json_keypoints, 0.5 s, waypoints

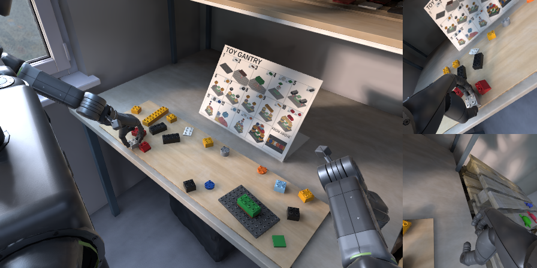R 618 -213 90, 1 0 -100, 89 -45 1, 26, tips 16 18 106, 16 75 107, 6 44 74, -10 40 66, -22 39 60. L 302 448 30, 0 0 -100, -98 -20 0, 27, tips 15 -26 124, 24 -68 125, 6 -68 125, -10 -41 64, -21 -39 58. Base. Camera 73 -343 705, 43 64 -63, 83 -56 0
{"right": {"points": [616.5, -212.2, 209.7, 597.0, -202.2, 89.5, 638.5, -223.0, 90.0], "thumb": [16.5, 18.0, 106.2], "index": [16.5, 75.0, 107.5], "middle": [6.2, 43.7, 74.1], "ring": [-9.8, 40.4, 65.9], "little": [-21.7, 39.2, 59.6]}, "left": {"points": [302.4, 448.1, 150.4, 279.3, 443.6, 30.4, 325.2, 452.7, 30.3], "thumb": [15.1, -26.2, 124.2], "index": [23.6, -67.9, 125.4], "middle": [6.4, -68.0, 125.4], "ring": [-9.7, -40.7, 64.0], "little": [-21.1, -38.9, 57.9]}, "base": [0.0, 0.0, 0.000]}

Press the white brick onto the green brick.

{"right": {"points": [616.5, -212.3, 209.8, 596.9, -202.3, 89.6, 638.3, -223.0, 90.1], "thumb": [15.8, 18.5, 105.9], "index": [15.9, 74.9, 107.3], "middle": [6.1, 43.4, 73.9], "ring": [-9.9, 40.4, 65.9], "little": [-21.4, 39.2, 59.0]}, "left": {"points": [312.8, 416.8, 182.0, 297.5, 413.9, 62.0, 328.1, 419.7, 62.0], "thumb": [17.1, -50.3, 116.3], "index": [21.7, -55.9, 121.3], "middle": [5.6, -56.0, 120.6], "ring": [-9.6, -40.5, 58.4], "little": [-19.9, -38.9, 54.3]}, "base": [0.1, 0.0, 0.000]}
